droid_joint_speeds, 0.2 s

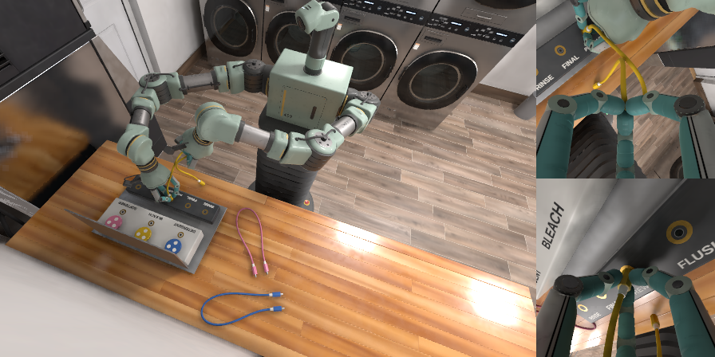R joints 88 59 -84 87 -110 96 -12, 549 -347 59, 12 27 -96, -97 -16 -17, 8, tips 0 -12 145, 11 6 145, -9 7 145. L joints 102 -15 -76 62 -104 91 -42, 456 -283 226, -3 -50 -87, -7 -86 50, 3, tips 0 9 133, 9 -5 133, -8 -5 133. Torso joints 479. Base. Camera 832 73 866, -52 -12 -85, -34 94 8

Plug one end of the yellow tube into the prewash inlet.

[0.00, -0.01, 0.00, -0.03, 0.00, 0.00, -0.02, 0.89, 0.000, -0.147, 0.075, 0.176, 0.099, 0.120, -0.180, 0.100, 0.120, 0.00, -0.01, 0.00, -0.01, 0.00, 0.00, -0.01, 1.00, 0.000, 0.000, 0.000, 0.000, 0.000, 0.000, 0.000, 0.000, 0.000, 0.000, 0.000, 0.000, 0.00]
